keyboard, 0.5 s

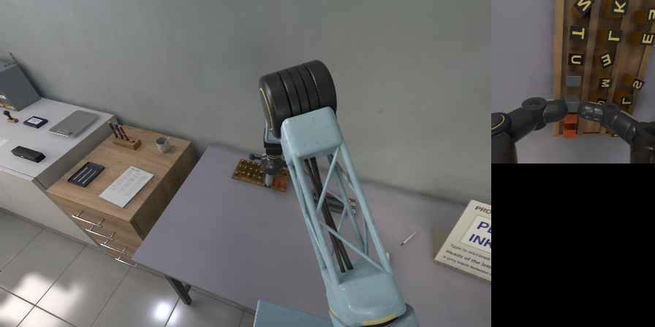R 119 853 712, 3 99 11, 29 -11 95, 11, tips 0 -18 158, 30 111 168, 0 16 160, -30 111 168. Camera 1645, 0 72 69, 100 0 0

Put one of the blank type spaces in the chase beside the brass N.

> d80 r42 s28 i2 l2 x11 index 0 -4 3 ring 0 -4 3
